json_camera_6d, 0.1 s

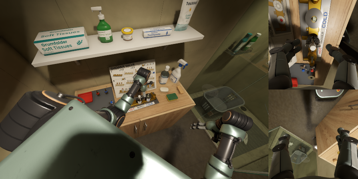R 435 268 605, 0 59 81, -85 -43 31, 126, tips 0 -75 146, 12 74 147, -12 74 147. L 61 38 810, 0 59 81, 30 77 -56, 70, tips 0 44 145, 12 -43 146, -12 -43 146. Base. Head 32 54. Camera 1661, 0 -59 -81
{"right": {"position": [0.435, 0.268, 0.605], "rotation": [-0.529, 0.687, -0.498, -0.849, -0.428, 0.311], "gripper": 0.126, "thumb": [0.000, -0.075, 0.146], "index": [0.012, 0.074, 0.147], "middle": [-0.012, 0.074, 0.147]}, "left": {"position": [0.061, 0.038, 0.810], "rotation": [0.953, -0.244, 0.178, 0.302, 0.771, -0.560], "gripper": 0.070, "thumb": [0.000, 0.044, 0.145], "index": [0.012, -0.043, 0.146], "middle": [-0.012, -0.043, 0.146]}, "base": [0.000, 0.000, 0.000], "head": [0.557, 0.943]}

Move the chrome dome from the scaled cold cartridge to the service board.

{"right": {"position": [0.435, 0.268, 0.605], "rotation": [-0.529, 0.688, -0.497, -0.849, -0.428, 0.310], "gripper": 0.126, "thumb": [0.000, -0.075, 0.146], "index": [0.012, 0.074, 0.147], "middle": [-0.012, 0.074, 0.147]}, "left": {"position": [0.104, 0.028, 0.820], "rotation": [0.953, -0.248, 0.174, 0.303, 0.774, -0.556], "gripper": 0.070, "thumb": [0.000, 0.044, 0.145], "index": [0.012, -0.043, 0.146], "middle": [-0.012, -0.043, 0.146]}, "base": [0.000, 0.000, -0.001], "head": [0.557, 0.943]}
